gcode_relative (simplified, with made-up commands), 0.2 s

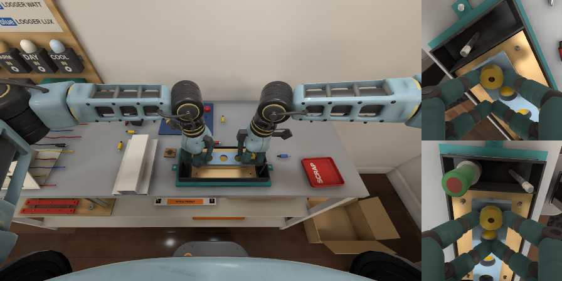R 396 -111 890, -1 11 -99, -100 -7 0, 20, tips 18 -18 131, 19 17 130, -19 6 127, -19 -7 127. L 388 31 890, -6 -9 -99, 84 -54 0, 20, tips 18 18 130, 19 -18 131, -19 -6 126, -19 6 126. Base. Head 0 55. Camera 125 0 1362, 57 0 -82, 0 -100 0

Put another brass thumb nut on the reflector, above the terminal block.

T1 G91 G1 X6.6 Y-2.4 Z-0.1 A-0.6 B-0.4 C-20.5 S4.9
T1 M100 (index) 0.0 -0.8 -0.9
T2 G91 G1 X-4.5 Y4.7 Z-0.2 A0.0 B0.1 C-20.5 S4.5
